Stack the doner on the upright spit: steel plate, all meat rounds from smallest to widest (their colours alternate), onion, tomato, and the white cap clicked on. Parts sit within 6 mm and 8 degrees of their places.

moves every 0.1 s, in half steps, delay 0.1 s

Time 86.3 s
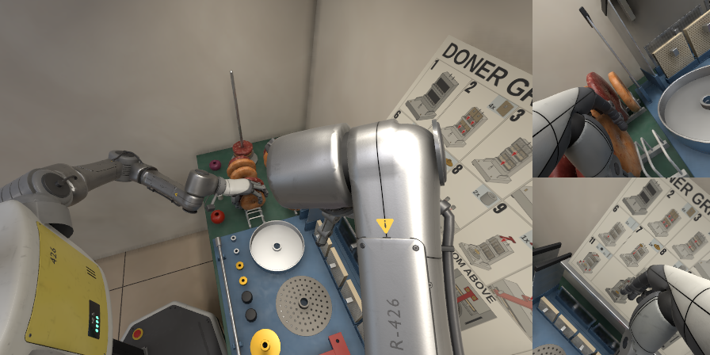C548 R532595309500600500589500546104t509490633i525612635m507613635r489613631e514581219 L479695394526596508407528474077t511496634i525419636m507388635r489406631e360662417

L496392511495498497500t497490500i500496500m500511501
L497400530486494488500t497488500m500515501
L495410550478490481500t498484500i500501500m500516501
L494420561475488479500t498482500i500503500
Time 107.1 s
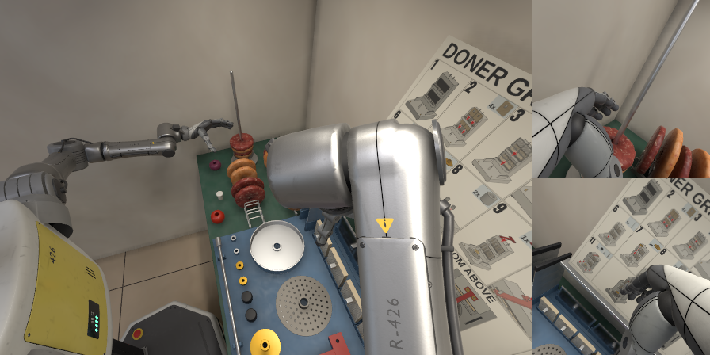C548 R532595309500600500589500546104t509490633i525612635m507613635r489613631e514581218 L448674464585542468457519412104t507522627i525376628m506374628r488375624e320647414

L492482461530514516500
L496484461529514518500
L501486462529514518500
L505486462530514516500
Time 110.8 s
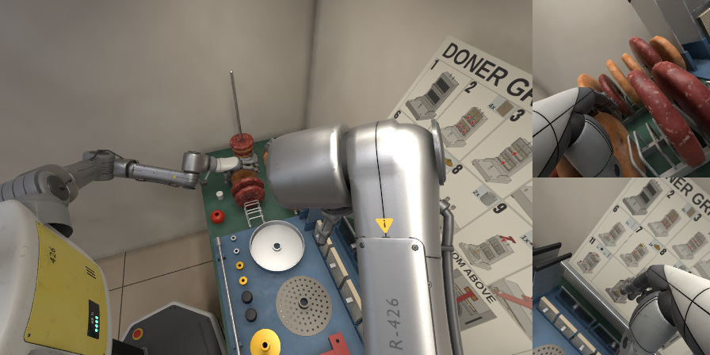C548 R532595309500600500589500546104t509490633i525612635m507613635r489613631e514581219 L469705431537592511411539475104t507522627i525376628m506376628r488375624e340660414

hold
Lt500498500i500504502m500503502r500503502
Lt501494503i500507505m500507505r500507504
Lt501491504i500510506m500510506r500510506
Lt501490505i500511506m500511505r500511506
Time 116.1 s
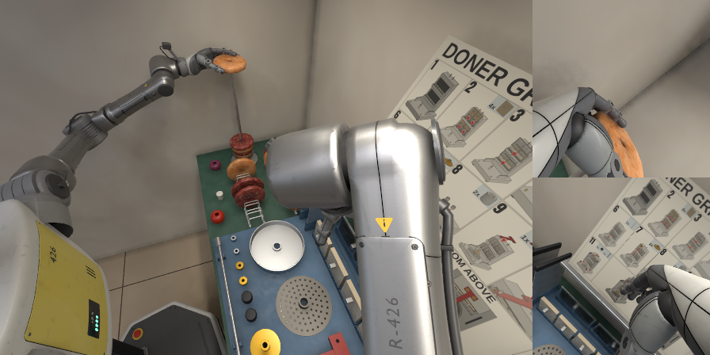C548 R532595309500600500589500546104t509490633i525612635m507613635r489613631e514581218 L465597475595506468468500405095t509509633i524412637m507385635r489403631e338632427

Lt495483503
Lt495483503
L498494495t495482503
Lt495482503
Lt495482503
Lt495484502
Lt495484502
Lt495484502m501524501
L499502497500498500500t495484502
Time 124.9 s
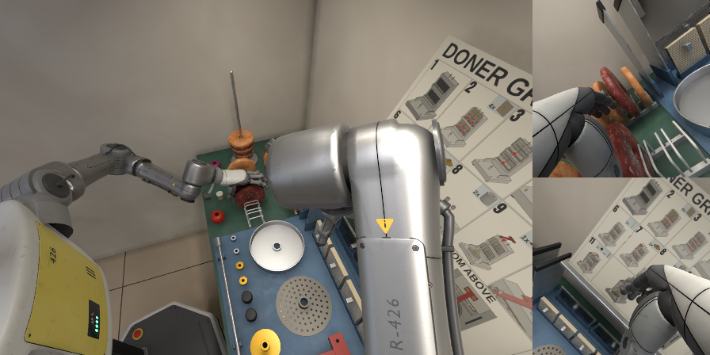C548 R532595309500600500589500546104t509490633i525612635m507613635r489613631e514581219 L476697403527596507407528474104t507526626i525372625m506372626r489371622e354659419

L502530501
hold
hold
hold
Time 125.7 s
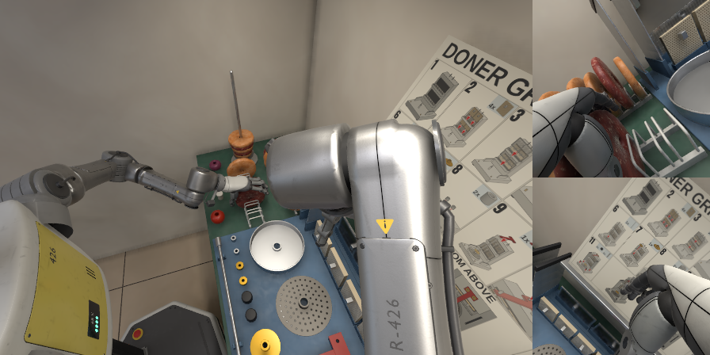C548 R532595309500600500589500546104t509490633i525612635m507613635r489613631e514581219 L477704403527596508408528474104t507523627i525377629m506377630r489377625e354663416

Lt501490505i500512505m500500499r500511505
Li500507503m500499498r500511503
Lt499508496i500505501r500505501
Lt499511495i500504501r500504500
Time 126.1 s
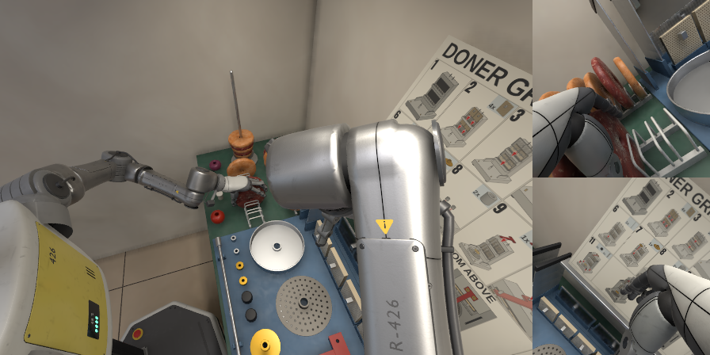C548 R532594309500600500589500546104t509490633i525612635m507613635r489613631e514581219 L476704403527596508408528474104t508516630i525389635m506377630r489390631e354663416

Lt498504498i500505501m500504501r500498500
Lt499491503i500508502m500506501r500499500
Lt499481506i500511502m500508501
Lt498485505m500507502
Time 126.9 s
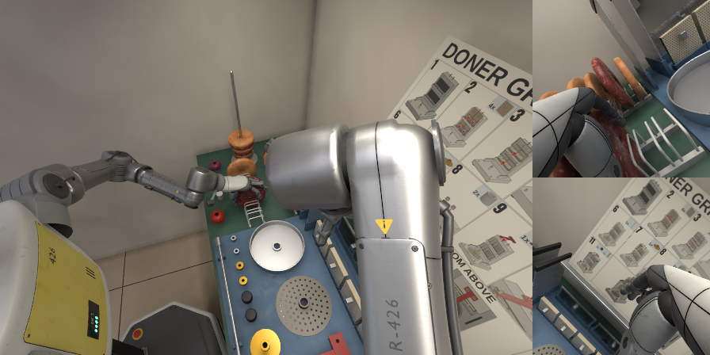C548 R532594309500600500589500546104t509490633i525612635m507613635r489613631e514581219 L476704403527596508408528474098t509508632i524410637m507378632r489394631e354663416

Lt497496499i500498499m500515503r500502500
Lt497500499i500495500m500513503
Lt497503498i500492500m500512503r500501500
L501486498t497496500i500499500m500515503
L499458497t497487501i500505499m500515502
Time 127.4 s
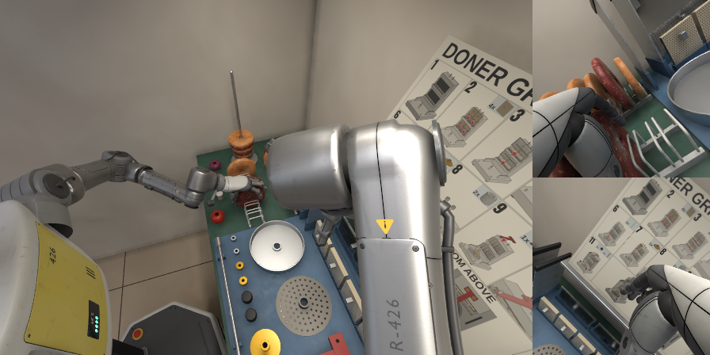C548 R532595309500600500589500546104t509490633i525612635m507613635r489613631e514581219 L477704403527596508408528474101t509511631i524407637m507381634r489398631e354663416

L498424499t497484502m500512501e512454532
L498400499t497483503i500507500m500516501r500502500e517438539
L498392499t497487502i500504500m500520502e518436537
L498390499498500499500t496488501m500522502r500503500e517436535
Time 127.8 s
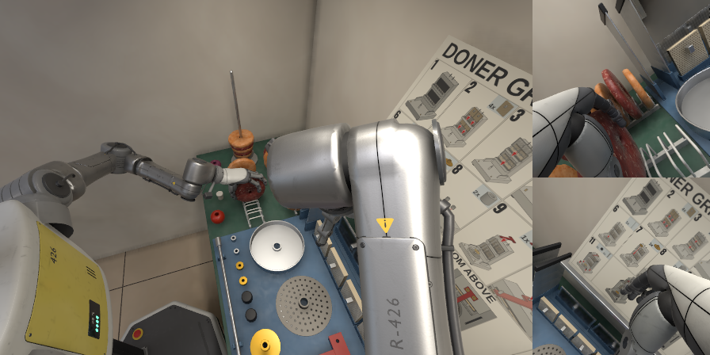C548 R532595309500600500589500546104t509490633i525612635m507613635r489613631e514581219 L477691403527596508408528474096t509508632i524412636m507379633r489399631e355655421

L497396510491496495500t496491501i500499500m500516502r500501500e502440529
L493406526483492489500t496496500i500495500m500515502e482448520
L490414538477490483500t496499499i500493500m500514502e465456513
L487424543474488481500t496501499i500493500m500513502e459464507
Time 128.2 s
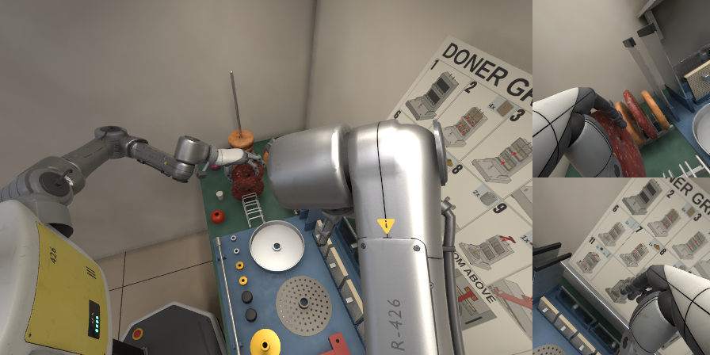C548 R533595309500600500589500546104t509490633i525612635m507613635r489613631e514581218 L476669406531595502410530469096t509508632i524413636m507380633r489401631e355642427

L488428546473488478500t496502499i500494500m500511502e458472502
L491430545473488478500t496495500i500499500m500513501e462478499
L491430545474488481500t497486502i500506500m500514501e470478500
L491428545474486481500t497481503i500509500m500515502e473482499
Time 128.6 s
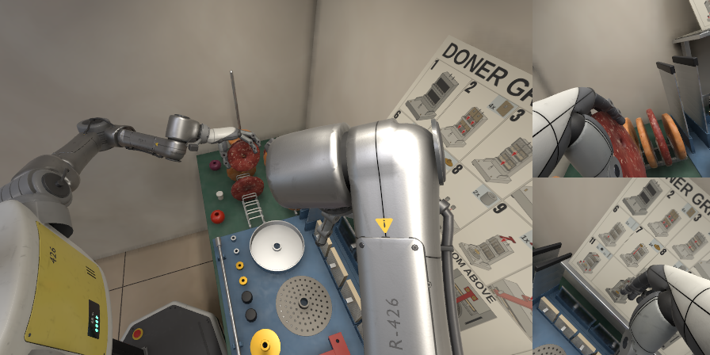C548 R532594309500600500589500546104t509490633i525612635m507613635r489613631e514581218 L475653415545588486418535455103t508513631i524405636m507383634r489401631e345635428

L488426546473486478500t497481503i500508500m500516502e474484497
L489424549473488478500t496484502m500519502r500501500
L488422551475488479500t496490501i500499500m501516502
L489418553474486481500t496495500i500495500m501514502
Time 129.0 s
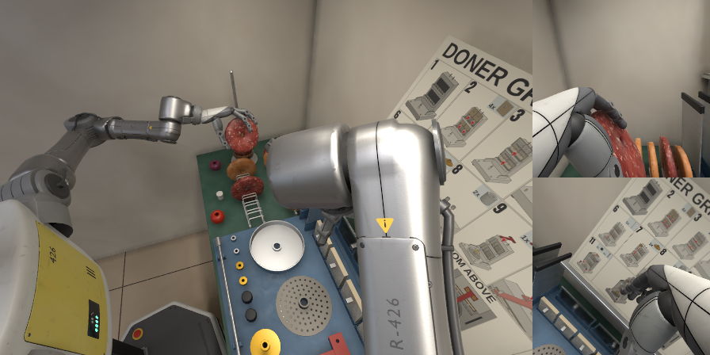C548 R532595309500600500589500546104t509490633i525612635m507613635r489613631e514581218 L474637425559576474428535440095t509509632i524415636m507380634r489401631e339630428

L490416556474486481500t496498500i500493500m501513502
L490412556477488480500t496500499i500493500
L490414556479490484500t496501499i500495500m501512502
L489414558481490485500t497500499i500496500m500511501
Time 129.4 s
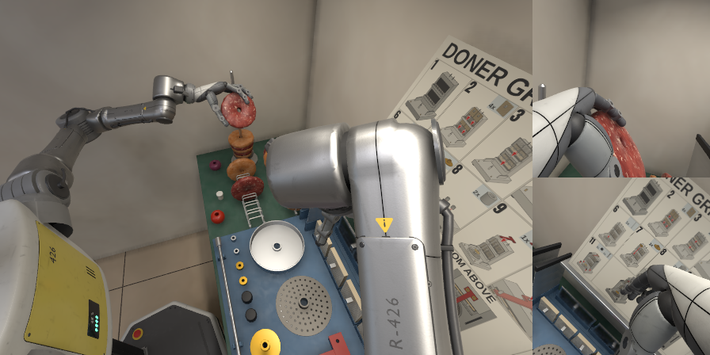C548 R532595309500600500589500546104t509490633i525612635m507613635r489613631e514581218 L472619438572561466439531427100t509511632i524408636m507381634r489402631e336625428

L489418560481490485500t497494501i500501500m500512501
L487428566479490484500t497485503i500506500m500513501
L485444565476488482500t497478503i500510499m500514501
L482464561475486479500t497480503m500516502
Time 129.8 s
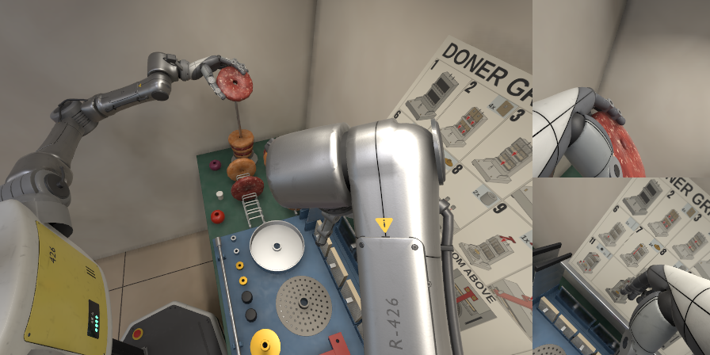C548 R532595309500600500589500546104t509490633i525612635m507613635r489613631e514581218 L471601452580546462447525419102t509513631i524407636m507382634r489402631e336618429

L483480555473486478500t496483502i500505500m500520502r500501500
L484490550472486480500t496491501i500498500m501517502
L485498544474486481500t495495500i500495500m501515502
L484504541475488479500t496498500i500493500m501514502
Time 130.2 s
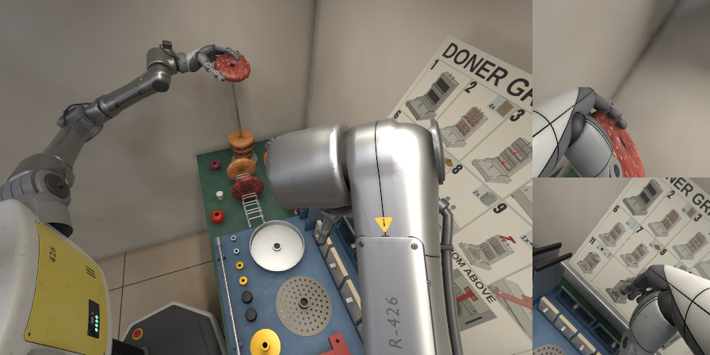C548 R532595309500600500589500546104t509490633i525612635m507613635r489613631e514581218 L468596465589526463459514410095t509508633i524415636m507380633r489402631e338625428

L486508538475488479500t496500499i500494500
L488508530479490484500t496501499i500495500m501513502
L493506517487494491500t497500499m500512502e514526496
L495498504494496494500t497494501i500501500m500513501e507510499
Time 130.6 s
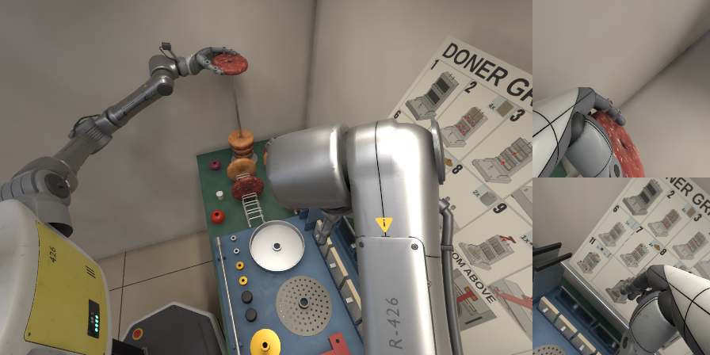C548 R532595309500600500589500546104t509490633i525612635m507613635r489613631e514581218 L465597474594507468468502405101t509512631i524407635m507382634r489403631e341637426

Lt497485502i500506500m500515501
Lt497478503i500510500m500516501
Lt497481503m500519502r500501500
Lt496488501i500503500m500517502
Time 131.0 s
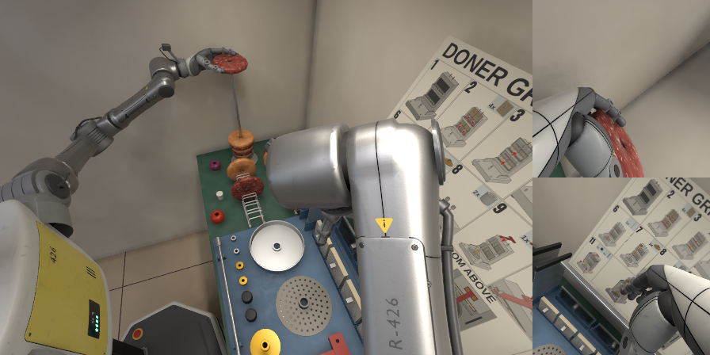C548 R532594309500600500589500546104t509490633i525612635m507613635r489613631e514581218 L465597475595504469469500405097t509509632i524412635m507380633r489403631e341638426

Lt495493500i500496500m501516502
L498494495t495497500i500494500m501514502
L499494493t495500499i500493500r500499500
Lt495501499i500495500m500513502
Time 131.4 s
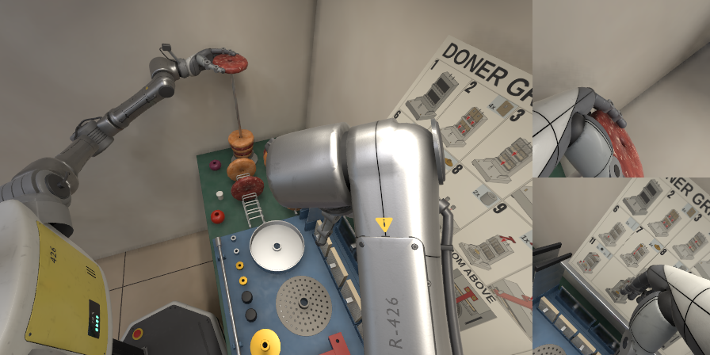C548 R532595309500600500589500546104t509490633i525612635m507613635r489613631e514581218 L465597475595504469469500405096t509508632i525412635m507380633r489403631e341638426

Lt496501499i500496500
Lt496494501i500501500m500514502r501500500
L497498496t496485502i500506500m500516502
L496502498501500494500t496479503i500509500m500517502
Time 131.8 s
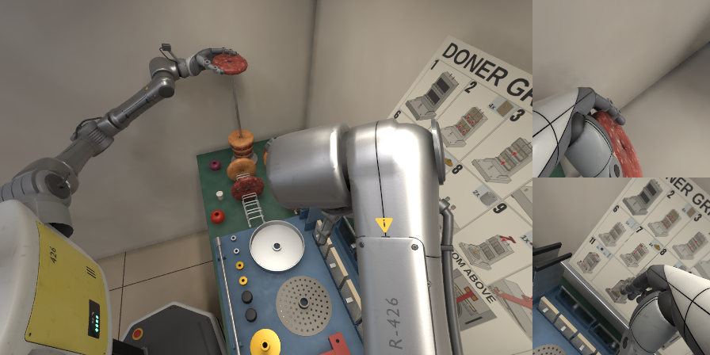C548 R532595309500600500589500546104t509490633i525612635m507613635r489613631e514581218 L465597475595504469469500405102t508513631i525407635m507382634r489403631e341638426

L496510500501500489500t496481502r500501500
L496520500500500491500t495488501i500502500m501516502
L496524498t494493500i500496500m501514501
L497526496t494497500i500494501m501514502
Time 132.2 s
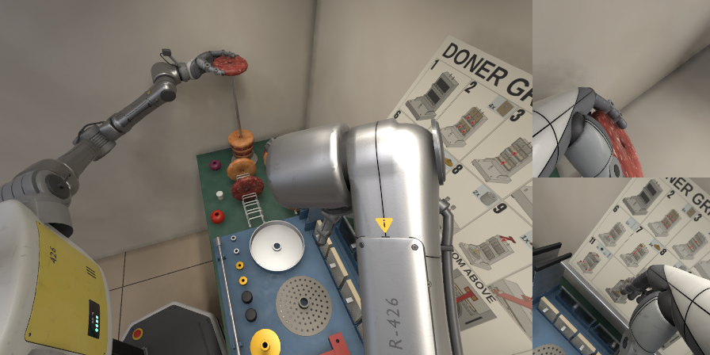C548 R532595309500600500589500546104t509490633i525612635m507613635r489613631e514581218 L464600475595499469469502405094t509508633i525415635m506380633r489402631e342643424

L500528496t494500499i500494500m501513502r501500500
L500548496501500503500t496500499i500495500
L499566497502500505500t497500499i500496499m500512502r500499500
L499584497502500505500t497494501i500501500m500514502
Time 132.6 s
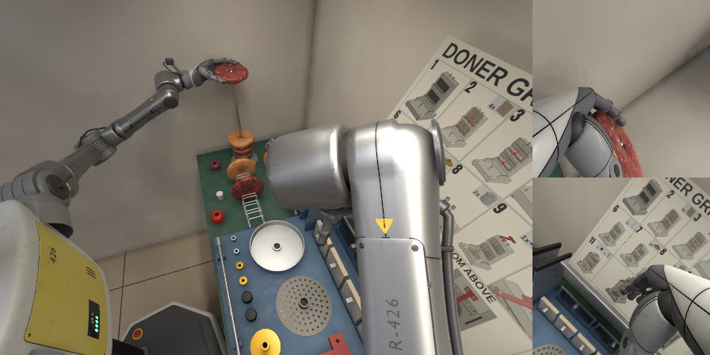C548 R532594309500600500589500546104t509490633i525612635m507613635r489613631e514581218 L465608475595499469469502405100t509511632i525408636m507381634r489403631e341647422

L499592497502500505500t496486503i500506500m499516502
L497598496501500507500t496480503i499509500m500517501
L500596496501500507500t496480503i499507500r500501500
L499596497501500507500t496482503m500516502r500502500
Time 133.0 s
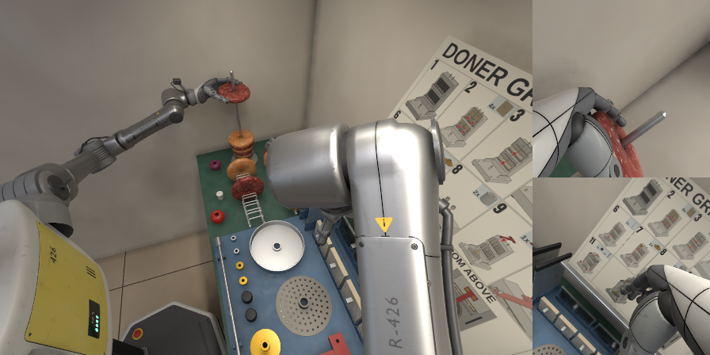C548 R532594309500600500589500546104t509490633i525612635m507613635r489613631e514581218 L465628475595504469469501405098t509511632i525412636m507382634r488402631e339654418

L499596497501500507500t495490501i500498500m500515502
L499596497502500508500t495494501i501495500m500514502r501501500
L499596497502500508500t495496500i501494500m501513502
L499588497501500507500t496498500i500494500
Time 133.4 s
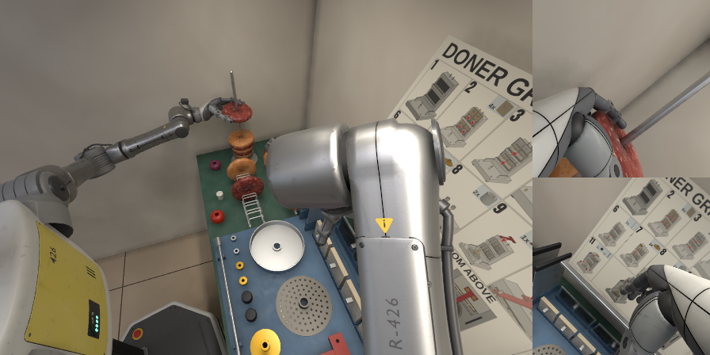C548 R532595309500600500589500546104t509490633i525612635m507613635r489613631e514581218 L465651475595509469469500405097t509510632i524413636m506381633r488403631e337658415

L499580497502500505500t497499500
L499564497t497500500i500497500m500512502
L498548499t498499500m500509501
L496528498i500501500m500502500
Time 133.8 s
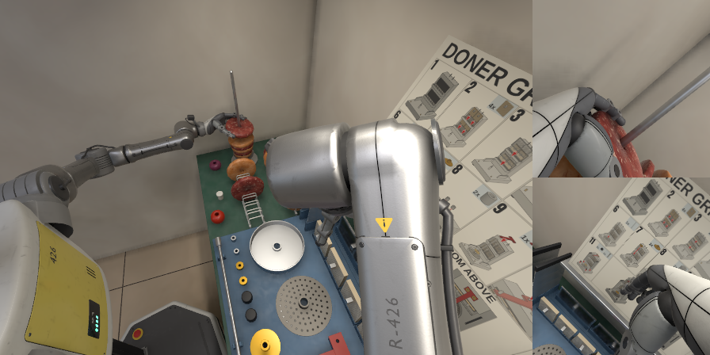C548 R532595309500600500589500546104t509490633i525612635m507613635r489613631e514581218 L465669475594512469469500405103t508514631i524407636m507382634r489404631e337658415

L497512496m500499500r500499500
L497506496t500498500i500501500m500499499
L499504497t500499500i500499500m500500499r500498500
L499504497t500501500i500498500m500500499
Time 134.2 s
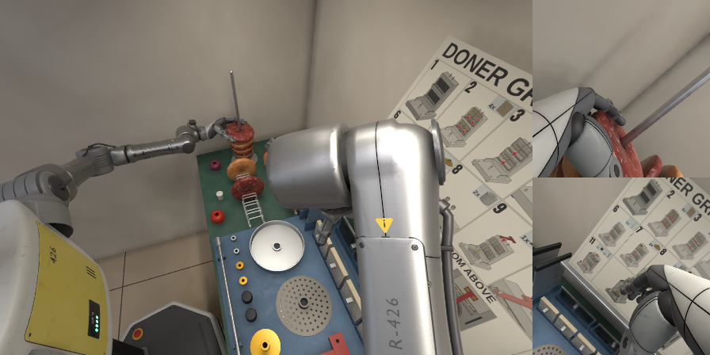C548 R532595309500600500589500546104t509490633i525612635m507613635r489613631e514581218 L465674475594513469469500405103t508513631i524408636m507379633r489403631e338656416

L499504497t500503500i500496500m500498498r500496500
L499502497t499504499i500491500m500494496r501491500
Lt500504498i500485500m500492493r501485499
Lt499506496i500480497m499492492r500477495
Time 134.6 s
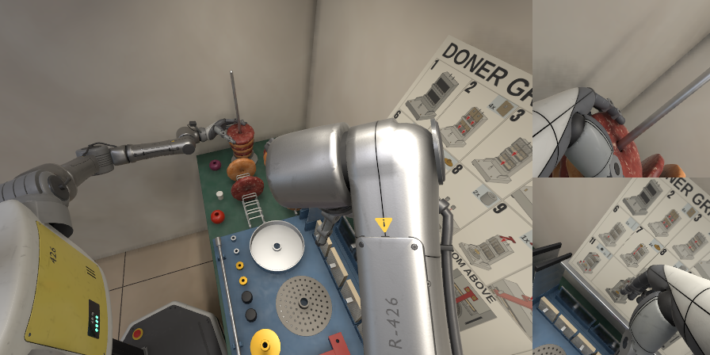C548 R532594309500600500589500546104t509490633i525612635m507613635r489613631e514581218 L465675475594513469469500405104t508516631i525403636m507377631r489400632e338656417

Lt499507495i500479492m499492492r500473490
Lt499510495i500483491m500491492r500473486
Lt499511495i500485490m500490491r501478484
Lt499508495i500489492m500492493r500494493
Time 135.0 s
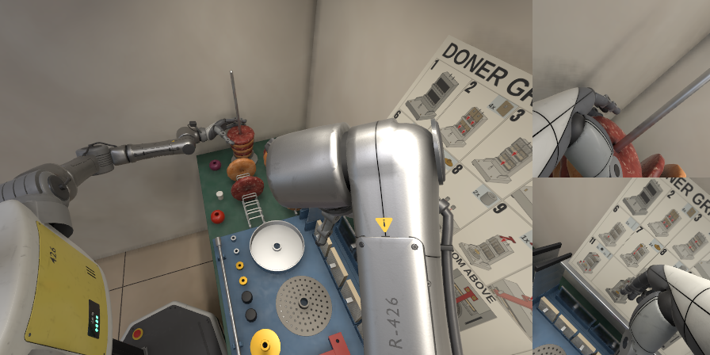C548 R532595309500600500589500546104t509490633i525612635m507613635r489613631e514581219 L465676476594513469469500405104t507523626i525379630m506366621r489370623e338656417

L500496496t500504498m500496497r500503500
Lt500501499m500500499r500507504
L499496497m500502501
Lm500503503r500502501
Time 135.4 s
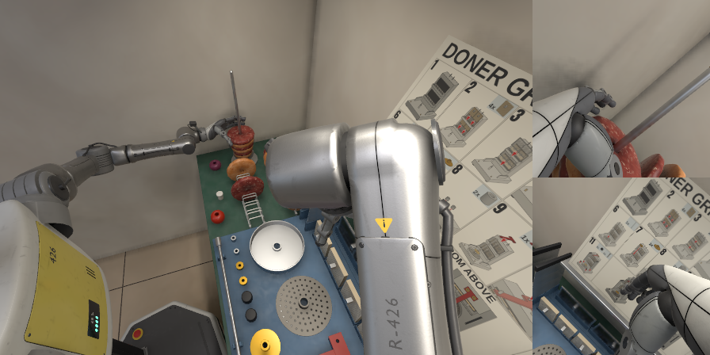C548 R532595309500600500589500546104t509490633i525612635m507613635r489613631e514581218 L465675475594513469469500405104t506530623i525369622m506359615r489365617e338656417

Lm500503503
L489494499m500503503
L469488503m500503502
L449474497502500501500t500503496i500496497m500499499r500497497
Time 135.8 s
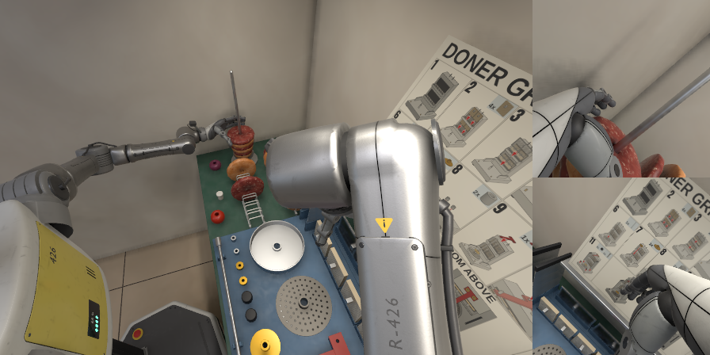C548 R532595309500600500589500546104t509490633i525612635m507613635r489613631e514581219 L464675476594513469469500405104t506531623i525368622m506363618r489367618e337655417

L436456479507502504500m500499499
L441456463514506508500m500499500
L458468456523510513500m500501502
L476480457529514518500
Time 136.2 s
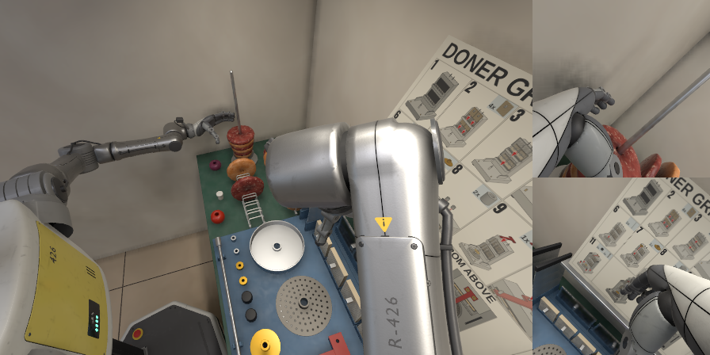C548 R532594309500600500589500546104t509490633i525612635m507613635r489613631e514581218 L452668473593518469468504405104t506534619i525365619m506363617r489364615e325650414

L484488459531514519500
L486490460529514518500m500501500
L487490458530514516500
L490488460532514517500
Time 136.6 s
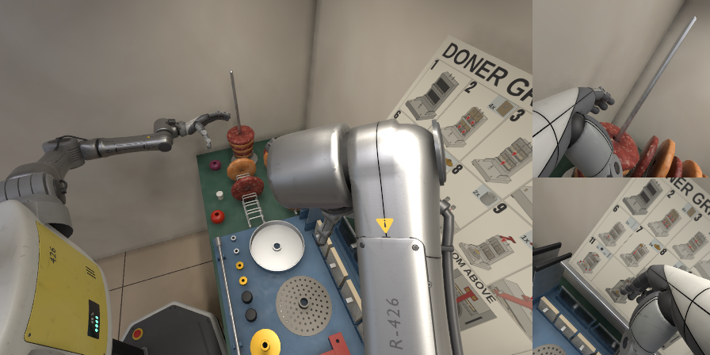C548 R532595309500600500589500546104t509490633i525612635m507613635r489613631e514581219 L447666465587537467458519411104t506534618i525364619m506364619r489364615e317643414

L494490462531514519500
L497492464529514518500
L501492464529512518500
L505494466531512519500
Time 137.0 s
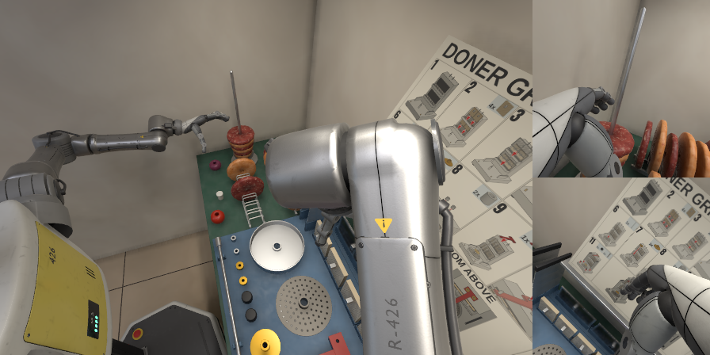C548 R532594309500600500589500546104t509490633i525612635m507613635r489613631e514581219 L445666457577556469446532422104t506534619i525364619m506364619r489364615e314637414

L511494467531514519500
L519496469529514518500
L526498473529512518500e525484521
L532502474532512517500
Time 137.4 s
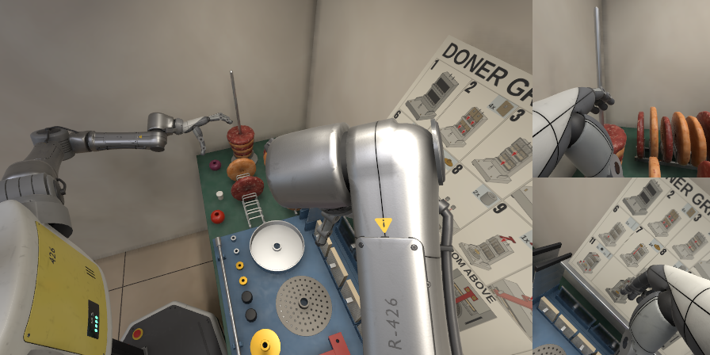C548 R532594309500600500589500546104t509490633i525612635m507613635r489613631e514581219 L447666451565573477434539436104t506534619i525364619m506364619r489364615e315634416

L536506476532514517500
L536510476529514518500
L535516474529512518500
L533522470531512519500
